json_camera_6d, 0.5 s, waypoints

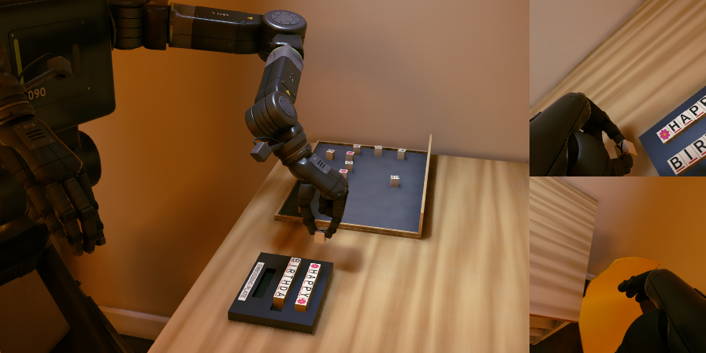R -251 60 787, 0 91 41, 81 24 -54, 96, tips 15 -12 123, 21 106 124, 4 106 125, -13 107 122, -28 104 102. L 103 95 1124, 0 91 40, -94 -15 32, 5, tips 15 -31 124, 16 -58 125, 6 -44 64, -10 -42 57, -21 -40 51. Base. Camera 619, 0 -91 -41
{"right": {"position": [-0.251, 0.060, 0.787], "rotation": [0.592, -0.326, 0.737, 0.806, 0.243, -0.540], "gripper": 0.096, "thumb": [0.015, -0.012, 0.123], "index": [0.021, 0.106, 0.124], "middle": [0.004, 0.106, 0.125], "ring": [-0.013, 0.107, 0.122], "little": [-0.028, 0.104, 0.102]}, "left": {"position": [0.103, 0.095, 1.124], "rotation": [-0.351, 0.377, -0.857, -0.936, -0.146, 0.319], "gripper": 0.005, "thumb": [0.015, -0.031, 0.124], "index": [0.016, -0.058, 0.125], "middle": [0.006, -0.044, 0.064], "ring": [-0.010, -0.042, 0.057], "little": [-0.021, -0.040, 0.051]}, "base": [0.000, 0.000, 0.000]}

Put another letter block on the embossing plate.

{"right": {"position": [-0.252, 0.061, 0.787], "rotation": [0.592, -0.325, 0.737, 0.806, 0.243, -0.540], "gripper": 0.096, "thumb": [0.015, -0.012, 0.123], "index": [0.021, 0.106, 0.124], "middle": [0.004, 0.106, 0.125], "ring": [-0.013, 0.107, 0.122], "little": [-0.028, 0.104, 0.102]}, "left": {"position": [0.043, 0.144, 1.026], "rotation": [-0.297, 0.387, -0.873, -0.954, -0.078, 0.290], "gripper": 0.000, "thumb": [0.016, -0.045, 0.119], "index": [0.018, -0.045, 0.120], "middle": [0.006, -0.045, 0.063], "ring": [-0.011, -0.042, 0.056], "little": [-0.021, -0.040, 0.051]}, "base": [0.000, 0.000, 0.000]}
